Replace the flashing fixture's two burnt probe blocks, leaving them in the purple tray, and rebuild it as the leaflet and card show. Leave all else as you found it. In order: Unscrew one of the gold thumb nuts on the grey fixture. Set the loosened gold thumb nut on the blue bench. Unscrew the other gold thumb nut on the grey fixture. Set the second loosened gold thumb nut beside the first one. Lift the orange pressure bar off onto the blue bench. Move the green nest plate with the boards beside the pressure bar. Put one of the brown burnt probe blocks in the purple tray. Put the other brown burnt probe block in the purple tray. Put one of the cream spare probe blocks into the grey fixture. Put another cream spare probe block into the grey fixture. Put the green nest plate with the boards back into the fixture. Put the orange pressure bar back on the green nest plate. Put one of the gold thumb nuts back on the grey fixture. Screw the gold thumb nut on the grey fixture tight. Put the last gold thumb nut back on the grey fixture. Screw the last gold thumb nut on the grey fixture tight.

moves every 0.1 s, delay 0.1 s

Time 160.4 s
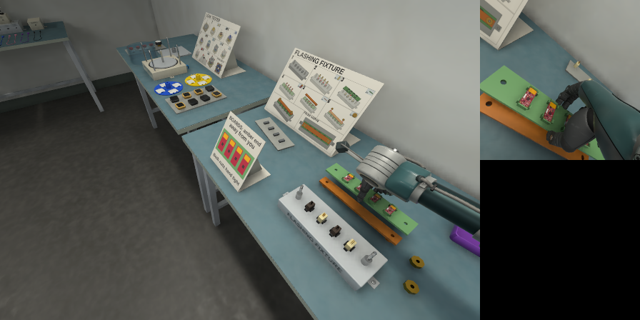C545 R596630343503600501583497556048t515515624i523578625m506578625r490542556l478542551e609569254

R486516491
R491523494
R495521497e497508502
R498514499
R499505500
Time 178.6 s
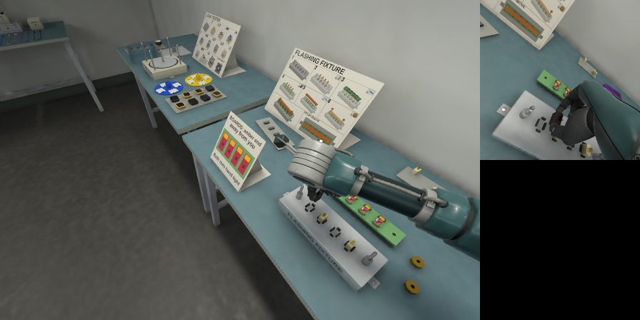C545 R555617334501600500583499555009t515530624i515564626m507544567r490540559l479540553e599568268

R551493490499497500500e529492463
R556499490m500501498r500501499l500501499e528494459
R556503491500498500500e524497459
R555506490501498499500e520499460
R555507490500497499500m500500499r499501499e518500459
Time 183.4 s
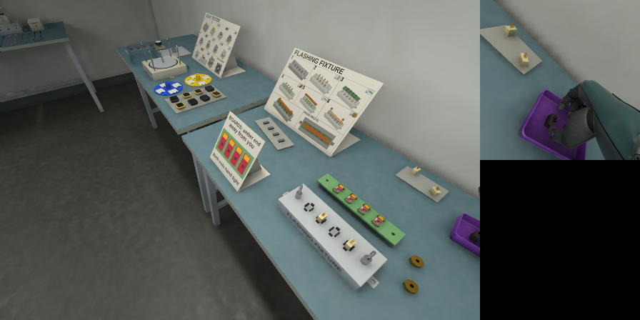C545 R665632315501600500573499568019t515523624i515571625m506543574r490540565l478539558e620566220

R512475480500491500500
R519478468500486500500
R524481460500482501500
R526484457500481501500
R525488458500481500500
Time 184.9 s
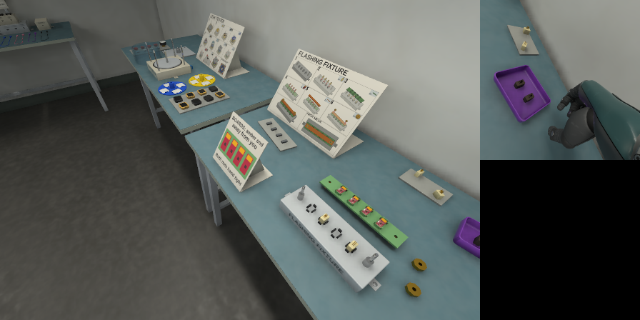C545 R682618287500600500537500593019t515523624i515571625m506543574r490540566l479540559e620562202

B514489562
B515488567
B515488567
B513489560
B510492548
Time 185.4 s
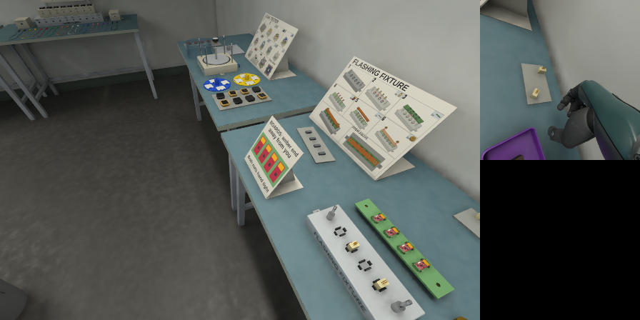C545 R682618287500600500537500593019t515523624i515571625m506543574r490540566l479540559e620562203

B507494532
B503498515
hold
hold
hold
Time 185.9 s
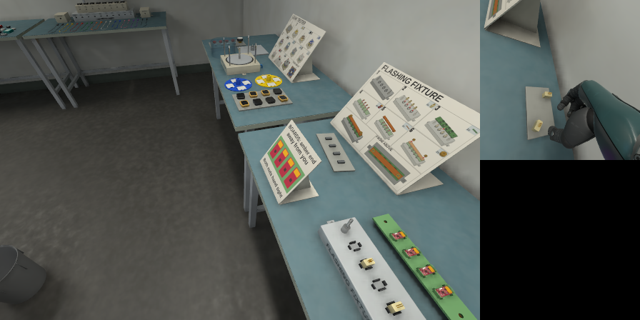C545 R682618287500600500537500593019t515523624i515571625m506543574r490540566l479540559e620561203

hold
hold
hold
hold
hold
R497513499
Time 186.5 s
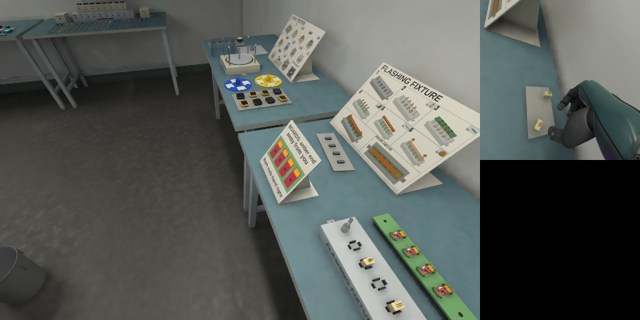C545 R682618287500600500537500593019t515523624i515571625m506543574r490540566l479540559e620562203

R497526499
R497530498
R496523498
R496513498
hold
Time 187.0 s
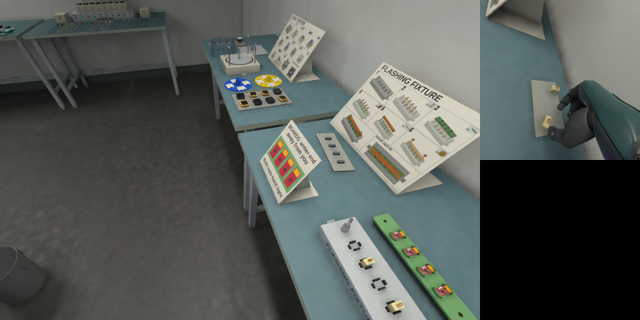C545 R682629287500600500537500593019t515523624i515571625m506543574r490540566l479540559e620565204

hold
hold
R499508500
R499517500
R499520500500501500500
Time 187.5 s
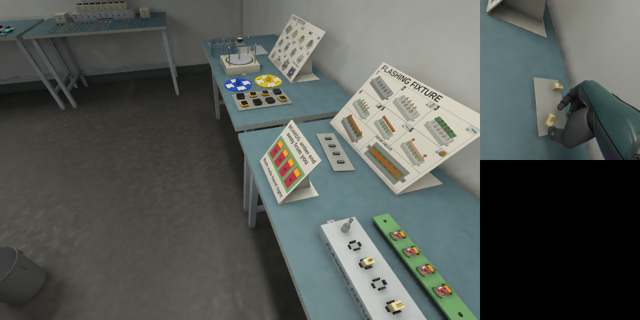C545 R682633287500600500537500593019t515523624i515571625m506543574r490540566l479540559e620566204

R498515499
R498508499
hold
hold
hold
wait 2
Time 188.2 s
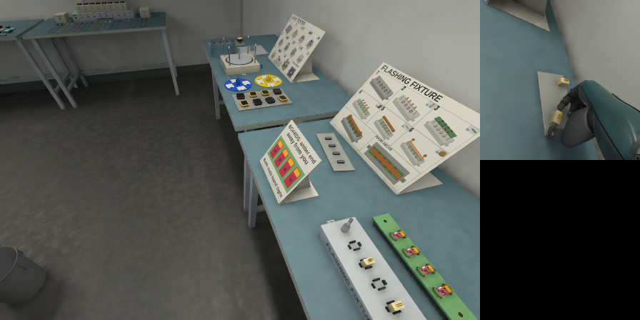C545 R682639287500600500538500593019t515523624i515571625m506543574r490540566l479540559e620569206

hold
R498498499
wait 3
Rt500505500i500496500
hold
hold
Rt500504500i500496500
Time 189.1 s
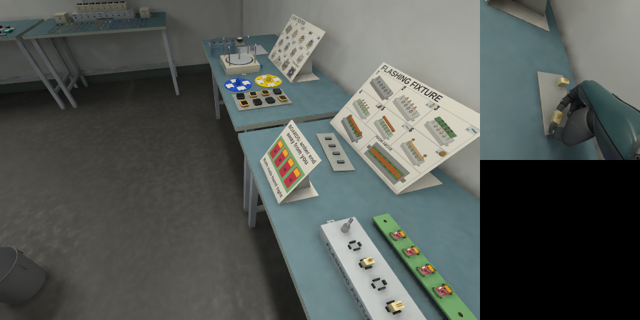C545 R682639287500600500538500593013t515528624i515568625m506543574r490540566l479540559e620569205

Rt500504500
Rt500504500i500496500
Rt500501500i500499500
Rt500504499i500495499m500500499r500500499
Rt501509497i501491497m500500497r500500497l500500497
Rt501510497i502489497
R498494500t501511497i502489497m500500497r500500497
R498486500m500500497r500500497l501501498
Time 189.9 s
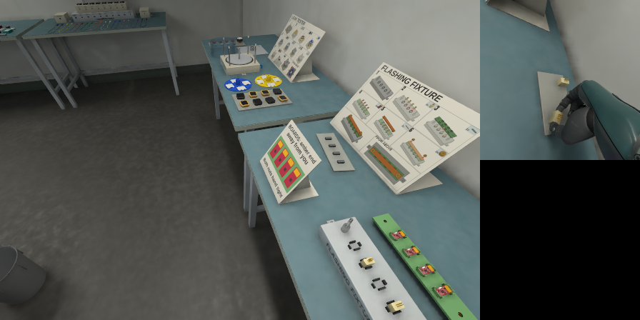C545 R681638287500600500538500593009t515531624i516565625m506544571r490540563l478540556e620568205

R496478500500501500500m500500497l501501498
R490474501500502500500m500500497r500500497l501501498
R479472503500505500500
R467474505499508500500m500500497r500501497l500500498
R456478507500511500500
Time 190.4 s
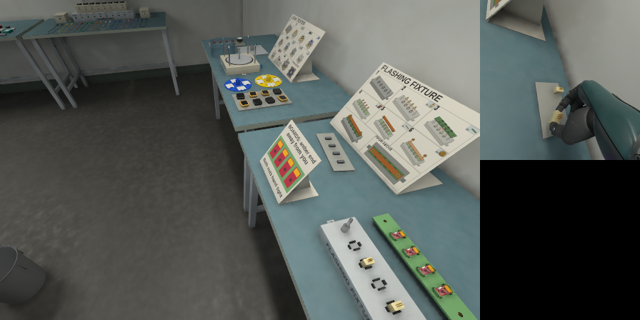C545 R674626288500600500544500590009t515531624i516565625m506544566r490540559l479541553e620563198

R448485509500513500500m500500497r500501498l500500498
R443490510500514500500
R442492511500515500500
R442492511500515500500m500501499r500501499l500501499e501497502
R442492510500515500500e502498508
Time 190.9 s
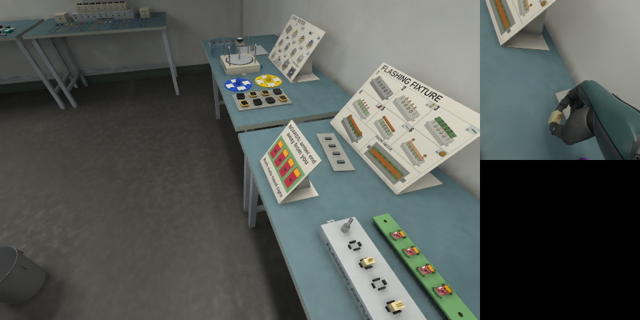C545 R648621293500600500563500577009t515531624i516565625m506544563r490541557l478541551e619560192

R441492510500515501500e503501515
R441492510500515501500
R442492510500514500500
R442492510500514500500
R441492510500515501500
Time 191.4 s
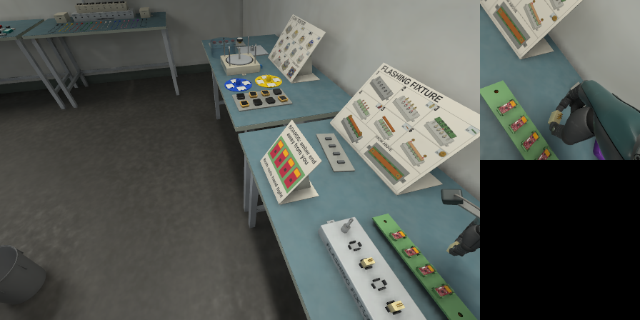C545 R618617298501600500581499558009t515531624i516565625m506545563r490542556l478542551e621561201

R441493511499515501500e499506553
R441493511499515501500
R441492510499515501500
R443492509499514501500e486502561
R449490508499512501500e485486556
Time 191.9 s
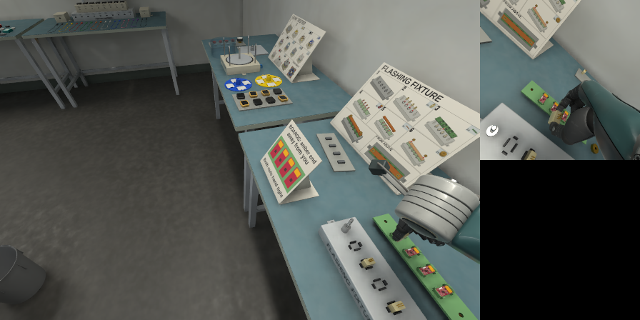C545 R589612303500600501594500534009t515531624i516565625m506545563r490542556l478542551e619565228

R460490507499509500500e486479545
R474493504499506500500e488486530
R485500502498504501500e493494516
R494507500e497497506
R498509500e500496501
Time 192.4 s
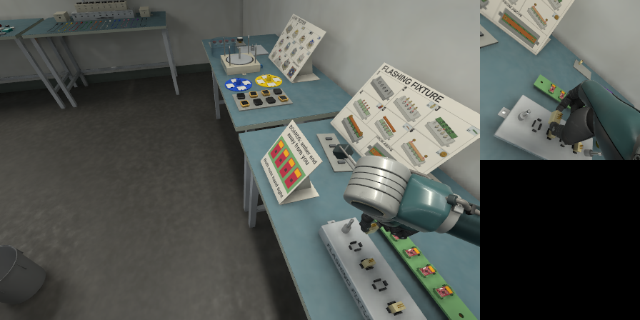C545 R574610306500600500598500522009t515531624i516565625m506545563r490542556l478542551e613560249

Re501498499
R498500499
hold
hold
R499508500e501497499
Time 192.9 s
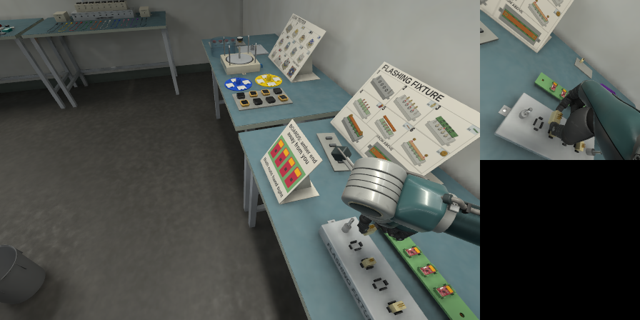C545 R574611306500600499598501522009t515531624i516565625m506545563r490542556l478542551e613558249

R499516500501500500500e500496500
R499519500e500493501
R499518499e500494501
R500518499
R499518499501500500500
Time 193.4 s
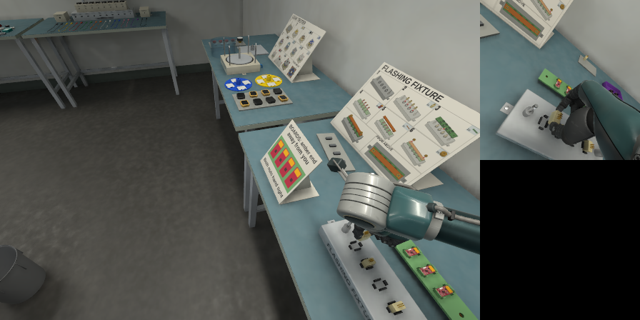C545 R574621306499600500598500522009t515531624i516565625m506545563r490542556l478542551e613557250

R499519499
R499518499501501501500
R499514499e499506500
R499511499500500500500e500503500
R499508500t502511497i500490497r499501499e499503501
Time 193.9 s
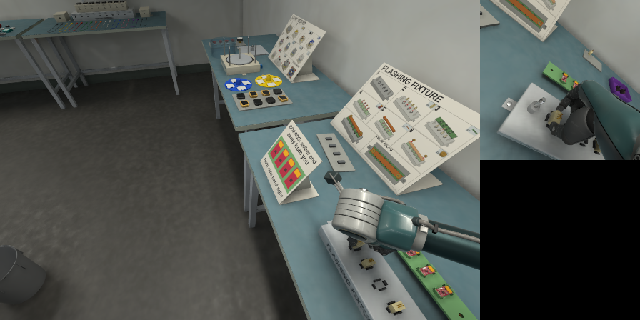C545 R575630306499600501598501521009t515531624i516565625m506545563r490542556l478542551e612561250

R499506500e500502500
Re499503500
R499501499
R499501499
hold
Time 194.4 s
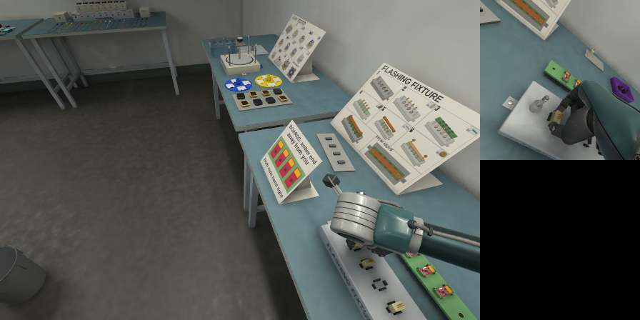C545 R575631306499600501598501521010t516530624i515565625m506545563r489543556l478542551e612562250

Rt501508498i501492498
Rt500503499i500497499
Rt500499500i500501500
Rt500499500i500501500
Rt500498500i500502500
Rt500498500i500502500
Rt500496500i500504500
Rt500495500i500503500m500499503r500499502l500499501
Rm500499506r501497503l501497503
Rt500497500m500500506r500498506l500499504
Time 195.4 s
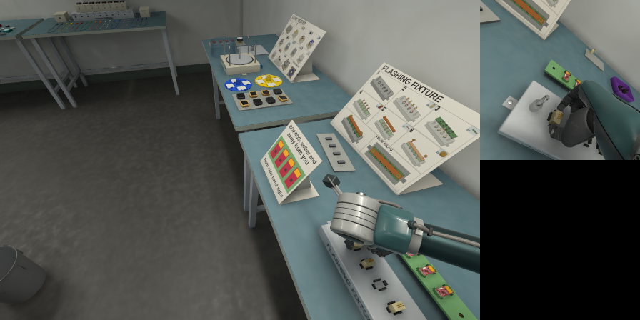C545 R575632306499600501598501521018t516525624i515570625m506544564r490542557l478541551e612562250

R498498500m500500506r500499504l501499503
R498490500m500500502r500500503l501500505
R499481500499500499500m500500502r500500502
R499478500m500500502r500500502l500500504
R499481500499500499500r500500502l500500502e502488499
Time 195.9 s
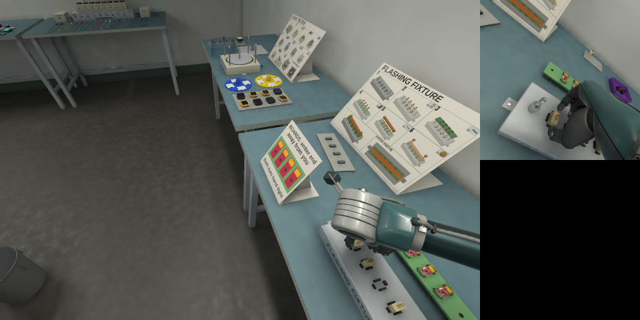C545 R575627306499600500598501521020t515523624i515571625m506544571r490540563l479539558e613560250

R499488500m500500502r500500502
Rm500500502r500500502
Rm500500502r500500502
hold
hold
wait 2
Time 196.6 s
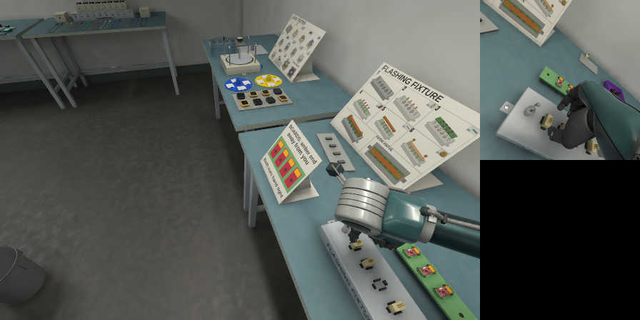C545 R575623306500600500598500521019t515523624i515571625m506543574r490540566l479539559e613557250

R499501499
hold
hold
hold
R505498500t500502500i500499500
R514498500t500507499i501495499m500500498r500500498l500500499
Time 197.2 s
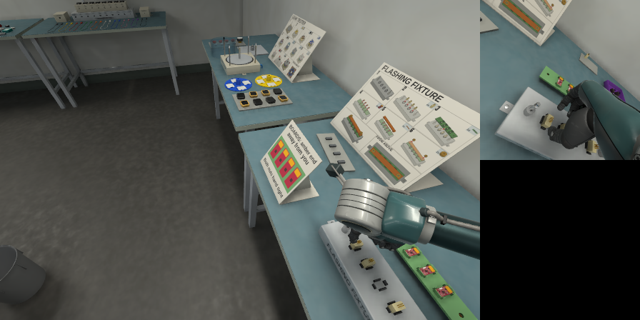C545 R575623306500600500598500521019t515523624i515571625m506543574r490540566l479539559e613557250

R529498501500501500500t500502500i500499500m500501500r500501500l500499500
R542498501500502500500t500498500i500501500m500500501r500500501
R551499501i499503501r500500501e513492467
R555499501500502499500m500500501
R556500502500502499500
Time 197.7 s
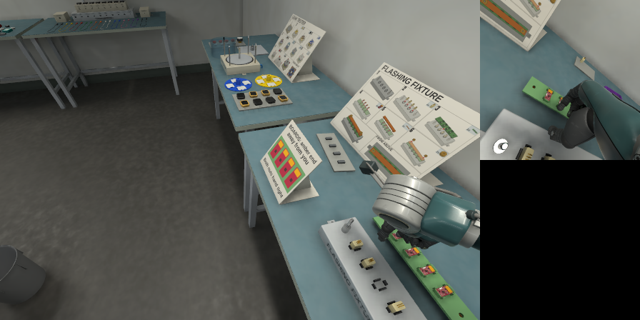C545 R595622306499600499598501519019t515523624i515571625m506543574r490540566l478538560e617555239

R556500502l501501500
R556501501501502500500i500499500
R557501501e505499481
R557501501500502499500e502498487
R556501502500502499500e502499492
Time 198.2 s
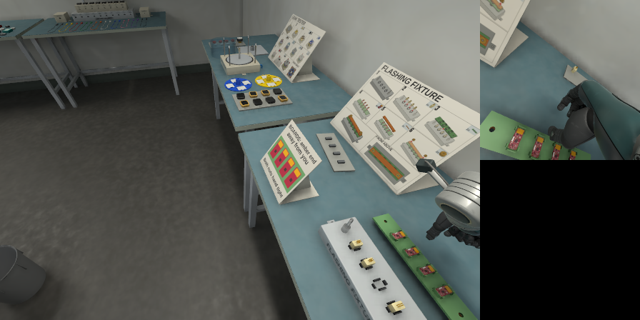C545 R628623308499600500599501516019t515523624i515571625m506543574r490540566l479539559e621554224

R556502501500502499500e501501495
R556502501500502499500
R556503501500502499500
R555504502501502499500
R556504502501502499500
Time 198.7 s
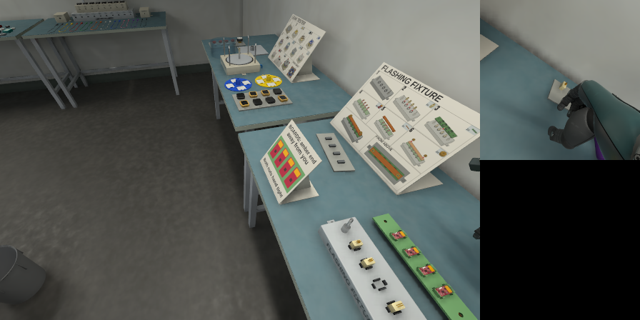C545 R656625308500600499599501512019t515523624i515571625m506543574r490540566l479539559e621555224

R555506501500502500500e496506521
R551507501500502500500
R545507502
R532509502501501499500
R519509501
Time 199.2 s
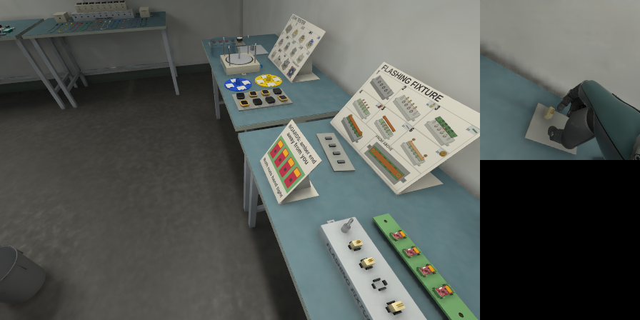C545 R684628308499600499600501510019t515523624i515571625m506543574r490540566l479539559e618559234

R507506501
hold
hold
hold
hold
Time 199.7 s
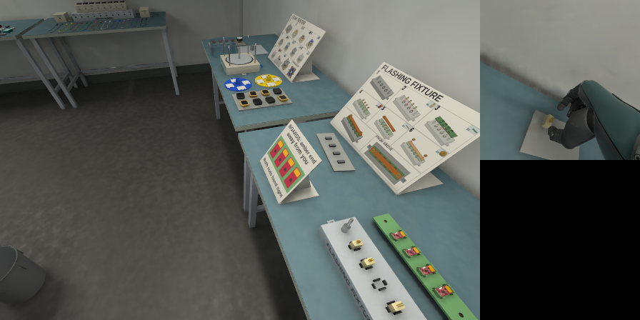C545 R687630309500600500600500509019t515523624i515571625m506543574r490540566l479539559e617562238

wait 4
R498508499500499500500
R498517500500498500500
R498520500500498500500
R498515499500498499500
R498508499
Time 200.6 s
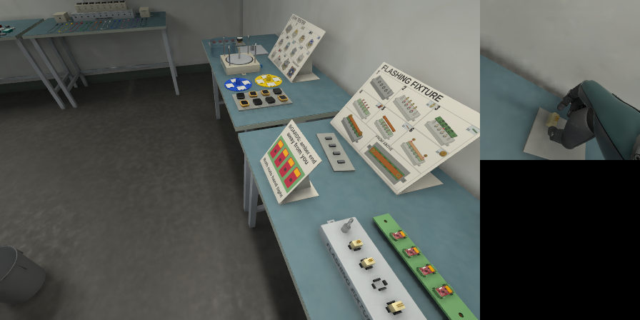C545 R687636309499600500599501511019t515523624i515571625m506543574r490540566l479539559e616565240

R498502499500499500500
hold
hold
Rt500502500i500497500
Rt500504500i500495500
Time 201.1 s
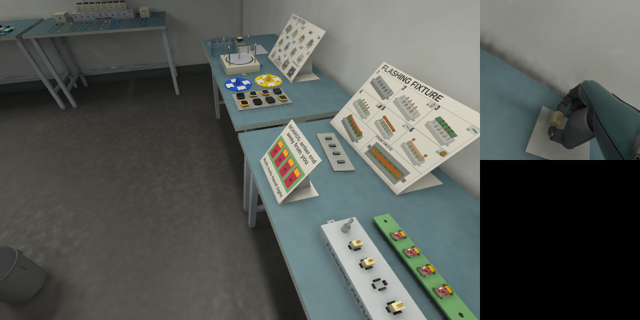C545 R687639309500600500599500513019t515523624i515570625m506543574r490540566l479539559e616566240

Ri500495500
Rt499504500i500494500
Rt499503500i500494500
Rt500503500i501494500
Rt501501500i501497499
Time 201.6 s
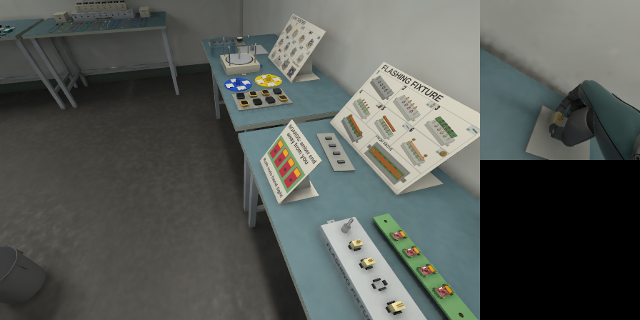C545 R687639309500600500599500513011t515527624i515564626m506543575r490540566l479539559e616566240

Rt501506499i501494498m500500498r500500498l500500499
Rt501511497i501490496m500500497r500500497l500500497
Rt501512497i501490497m500500497r500500497
R498498499t501513497i502489497m500500497r500500497l501500497
R498493499t501512497m500500497r500500497
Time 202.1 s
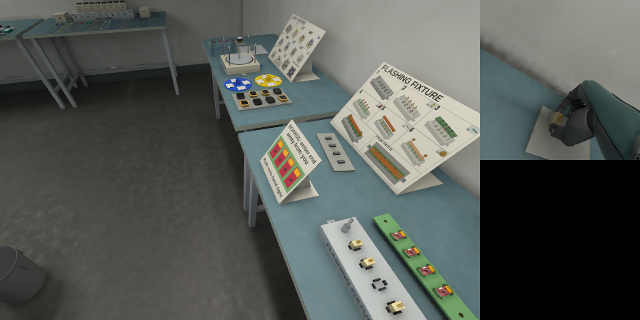C545 R687639309500600500599500513010t515528624i515562625m507544572r490540563l479539557e616566240

R498487499m500500497r500500497l501501498
R493483497m500500497r500500497l500500498
R485483496e505487485
R472483493m500500497r500501497l500500498e508484478
R461484490500499500500
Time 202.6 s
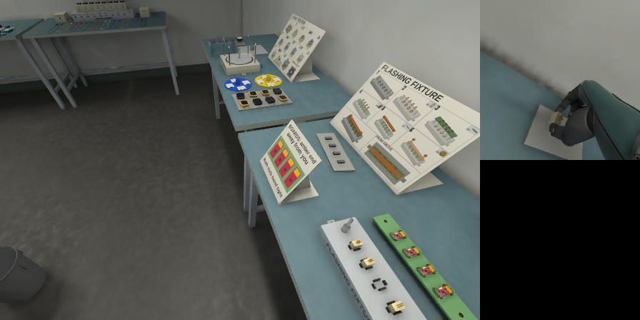C545 R683632308500600500599500513010t515529624i516563626m507544567r490540559l479540554e618562235

R451487487500498500500m500500497l500501498
R445490486
R442492487500499500500m500501498r499501499l500501499
R442492487500498501500e503494480
R442492487
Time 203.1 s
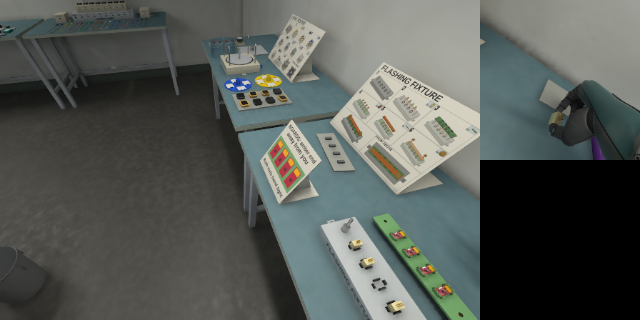C545 R657627302501600500599499515010t515529624i516563626m507544564r490541557l478541551e621557219

R442492486499498501500r500502499
R442492486
R442492486
R442493486500498501500
R442493486e501498503
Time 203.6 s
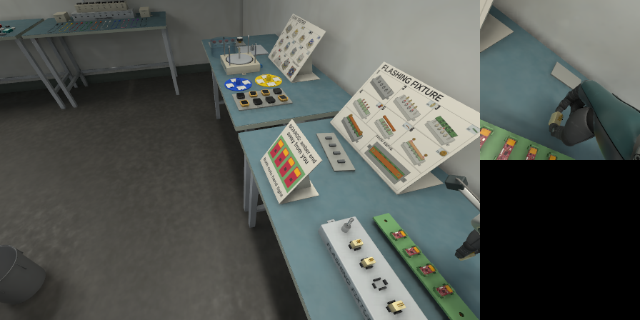C545 R624622295500600501598499518010t515529624i516563626m507545563r490543556l478541551e622555211

R442492486499498501500e500497509
R442492487e500498515
R441494487499498500500e500501519
R442494487e499501525
R447496488499499501500e498501528
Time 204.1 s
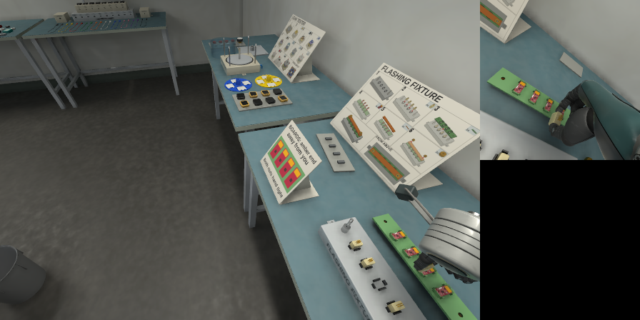C545 R595619288501600500598499521010t515529624i516563626m507545563r490543556l478541551e621555220

R454499490499499501500e496502529
R466505492
R478510495
R489516497
R495518498
